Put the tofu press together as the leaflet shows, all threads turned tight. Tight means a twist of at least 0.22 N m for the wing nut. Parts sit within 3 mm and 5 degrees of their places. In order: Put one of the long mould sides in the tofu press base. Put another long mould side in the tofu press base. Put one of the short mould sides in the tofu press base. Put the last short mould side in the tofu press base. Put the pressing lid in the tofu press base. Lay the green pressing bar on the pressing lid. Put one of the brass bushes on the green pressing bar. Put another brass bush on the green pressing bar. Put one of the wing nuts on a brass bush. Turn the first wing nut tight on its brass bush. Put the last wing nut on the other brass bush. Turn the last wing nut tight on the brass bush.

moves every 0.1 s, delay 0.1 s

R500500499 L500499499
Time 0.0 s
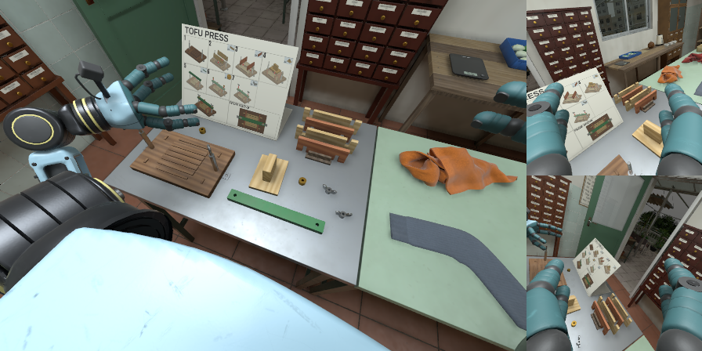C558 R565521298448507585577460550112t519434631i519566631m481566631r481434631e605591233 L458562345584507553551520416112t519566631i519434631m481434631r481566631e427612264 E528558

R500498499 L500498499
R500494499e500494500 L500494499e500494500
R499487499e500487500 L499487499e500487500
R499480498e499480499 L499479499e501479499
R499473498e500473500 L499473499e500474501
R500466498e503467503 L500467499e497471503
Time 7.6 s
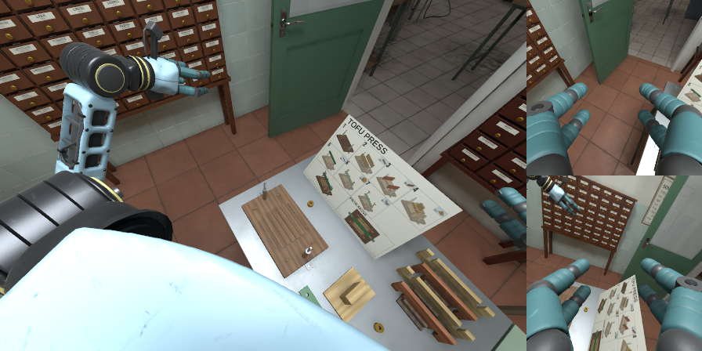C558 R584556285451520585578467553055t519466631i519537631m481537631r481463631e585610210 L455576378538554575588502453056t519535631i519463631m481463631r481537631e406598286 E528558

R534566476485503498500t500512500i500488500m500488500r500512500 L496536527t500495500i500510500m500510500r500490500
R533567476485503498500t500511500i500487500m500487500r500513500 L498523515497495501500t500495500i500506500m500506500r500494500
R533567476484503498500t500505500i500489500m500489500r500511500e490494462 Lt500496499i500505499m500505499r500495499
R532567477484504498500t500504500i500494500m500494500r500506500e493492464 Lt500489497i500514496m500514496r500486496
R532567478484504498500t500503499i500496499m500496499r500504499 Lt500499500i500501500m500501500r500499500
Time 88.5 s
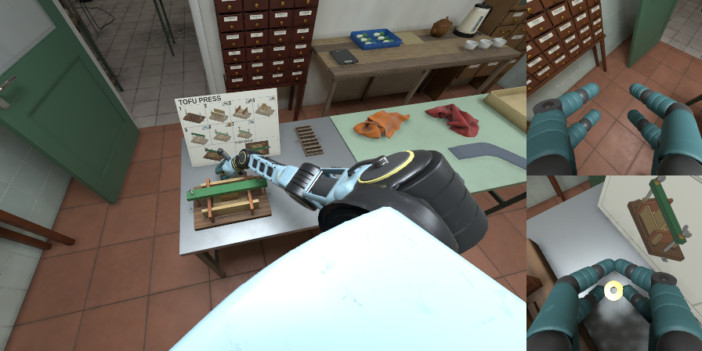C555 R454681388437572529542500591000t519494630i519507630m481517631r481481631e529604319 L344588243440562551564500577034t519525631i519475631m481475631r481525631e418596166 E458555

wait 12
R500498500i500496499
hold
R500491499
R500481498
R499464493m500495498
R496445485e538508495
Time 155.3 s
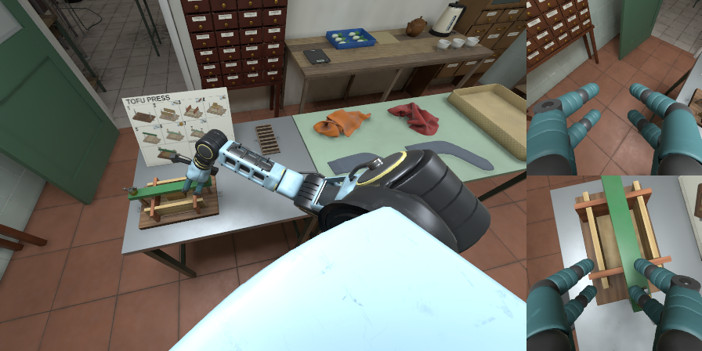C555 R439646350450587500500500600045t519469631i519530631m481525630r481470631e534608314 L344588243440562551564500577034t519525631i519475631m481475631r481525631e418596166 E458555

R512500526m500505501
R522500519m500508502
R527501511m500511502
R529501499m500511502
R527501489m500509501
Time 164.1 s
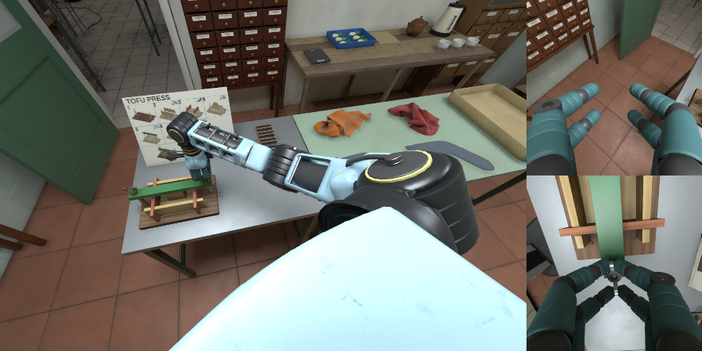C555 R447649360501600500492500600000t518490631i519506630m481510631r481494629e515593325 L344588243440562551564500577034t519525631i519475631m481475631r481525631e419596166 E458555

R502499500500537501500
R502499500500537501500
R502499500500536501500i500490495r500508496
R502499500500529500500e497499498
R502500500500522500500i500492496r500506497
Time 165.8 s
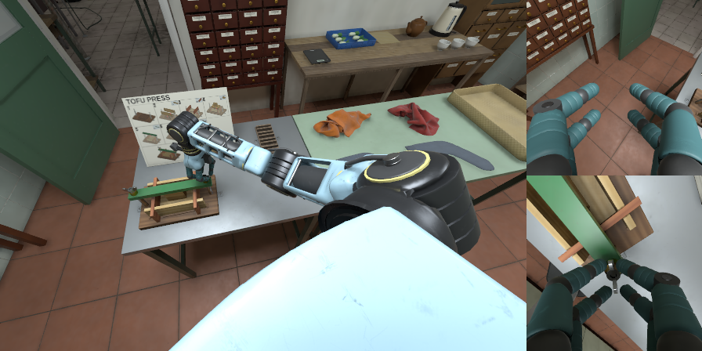C555 R447648360500600500538500593015t518482631i519513630m481517632r481487629e515595323 L344588243440562551564500577034t519525631i519475631m481475631r481525631e419596165 E458555

R507457495504505510500t500486499i500519500r500481501
R513450491509509518500t500495500e537524492
R520451485514514527500
R526458481518517533500
R530466477521518535500
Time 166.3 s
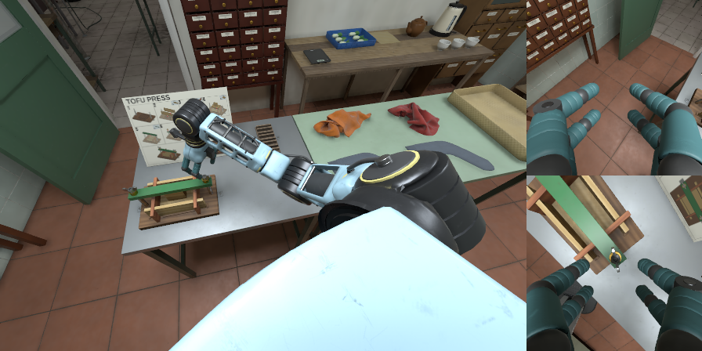C555 R449633358484598509545500589054t518464631i519535631m481535631r481465631e525601321 L344588243440562551564500577034t519525631i519475631m481475631r481525631e419596165 E458555

R530473476520517531500
R528480476517513525500
R522487480512509517500
R514493487
hold
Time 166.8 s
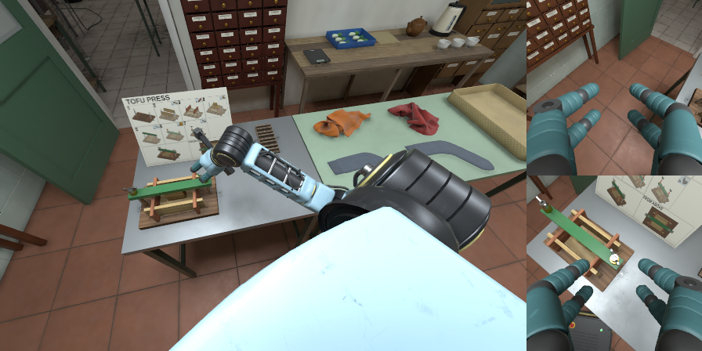C555 R459622349452578539564500577055t518464631i519535631m481536631r481465631e550612306 L344588243440562551564500577034t519525631i519475631m481475631r481525631e418596166 E458555

hold
hold
hold
hold
hold
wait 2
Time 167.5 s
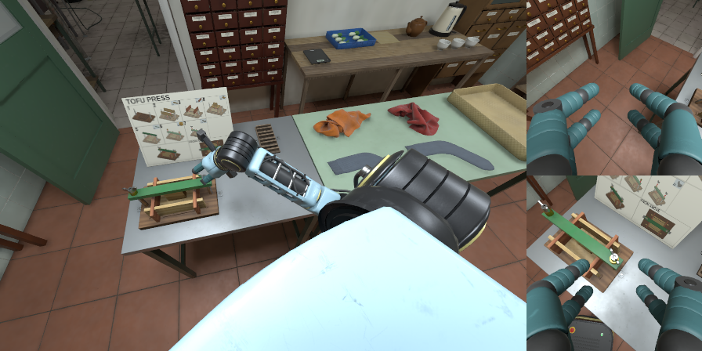C555 R460622348451577541564500576055t518464631i519535631m481536631r481465631e553612303 L344588243440562551564500577034t519525631i519475631m481475631r481525631e418596166 E458555

hold
hold
hold
R502500500501500501500
hold
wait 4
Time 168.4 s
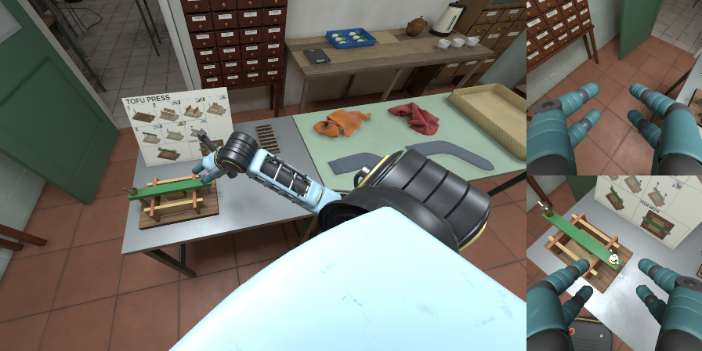C555 R461622349450576542564500576055t518464631i519535631m481536631r481465631e553612303 L344588243440562551564500577034t519525631i519475631m481475631r481525631e418596166 E458555

done
